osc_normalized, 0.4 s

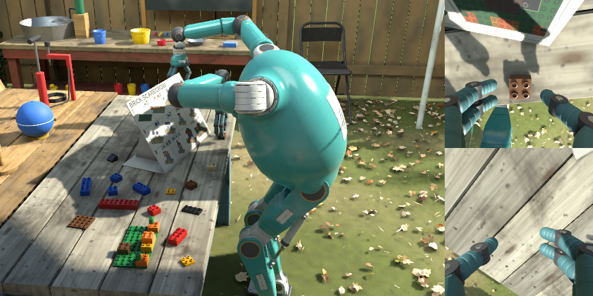R 525 -457 150, 1 0 -100, 61 79 1, 54, tips 0 -36 146, 12 35 147, -12 35 146. L 262 -190 38, -1 3 -100, -7 -100 -3, 56, tips 0 37 146, 12 -36 147, -12 -36 147. Base. Camera -127 1733 887, 18 -89 -43, -98 -20 0

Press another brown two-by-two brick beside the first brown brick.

[0.000, 0.000, 0.000, 0.000, 0.000, 0.000, 0.15, 0.000, 0.000, 0.000, 0.000, 0.000, 0.000, 0.000, 0.000, 0.000, 0.003, -0.009, -0.076, 0.000, 0.001, 0.074, 0.59, 0.000, -0.074, 0.001, 0.000, 0.073, 0.001, 0.000, 0.073, 0.001, 0.000, 0.000, 0.000]
